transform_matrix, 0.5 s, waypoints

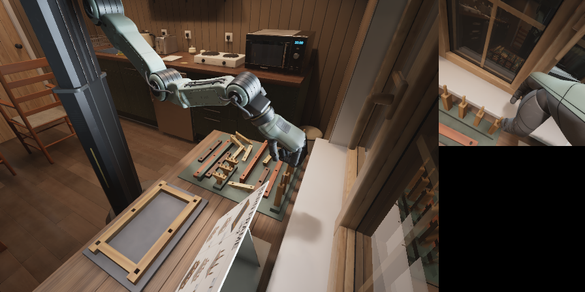R 729 -459 190, 11 14 -98, 87 -50 3, 25, tips 19 25 149, 20 86 150, 8 53 90, -13 49 79. Base. Camera 533 -960 594, -1 82 -57, 100 1 -2
matrix: 0.485 0.867 0.112 0.729 0.857 -0.497 0.135 -0.459 0.173 0.031 -0.984 0.190; gripper: 0.025; thumb: 0.019 0.025 0.149; index: 0.020 0.086 0.150; middle: 0.008 0.053 0.090; ring: -0.013 0.049 0.079
base: 0.000 0.000 0.000

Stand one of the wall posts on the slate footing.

matrix: 0.485 0.867 0.112 0.729 0.857 -0.497 0.135 -0.459 0.173 0.031 -0.984 0.157; index: 0.019 0.086 0.150; middle: 0.008 0.053 0.089
